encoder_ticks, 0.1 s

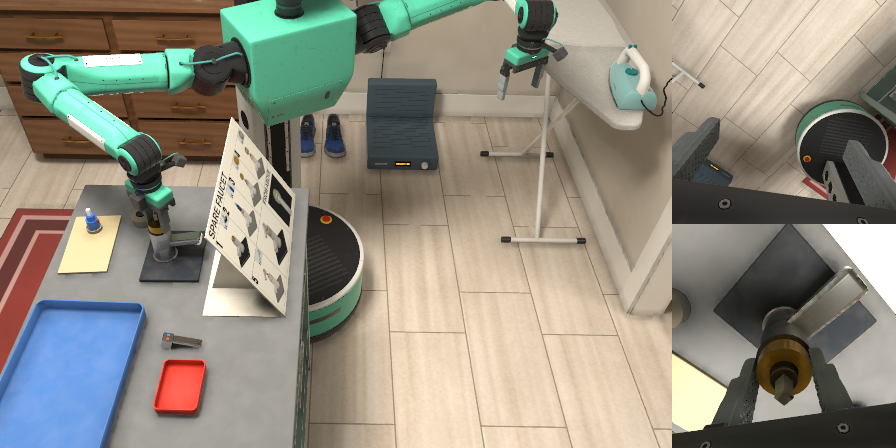R joints 50 104 -51 123 -82 84 87, 381 -513 123, 0 0 -100, 91 41 0, 44. L joints 143 70 -126 104 108 -100 30, 510 469 266, 0 0 -100, 0 -100 0, 110. Torso joints 617. Base. Camera 1519 -688 1187, -61 36 -70, 50 87 1
2620,3230,1464,3443,1111,3007,3038,44,3676,2845,612,3231,3281,910,2390,110,617,0,0,2048

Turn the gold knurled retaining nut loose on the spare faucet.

2619,3228,1467,3443,1111,3009,2717,34,3676,2846,612,3231,3281,910,2390,110,617,0,0,2048
